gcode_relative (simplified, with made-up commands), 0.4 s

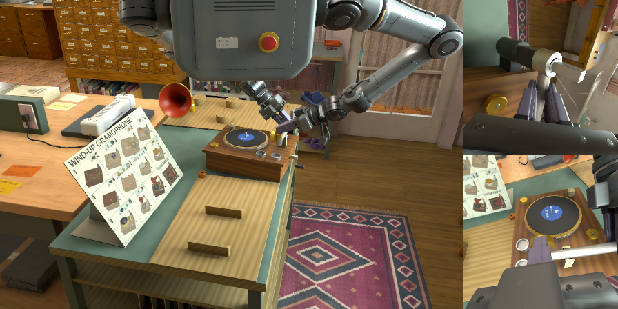R 276 -158 181, 34 80 -50, 92 -39 0, 0. L 408 -214 132, -28 -66 -69, -27 -64 72, 17. Base. Camera -1010 66 798, 87 -3 -49, -4 -100 -1

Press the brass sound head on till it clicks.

T1 G91 G1 X1.1 Y-0.4 Z12.0
T2 G91 G1 X0.0 Y0.0 Z0.0 A0.0 B0.0 C0.0 S0.0
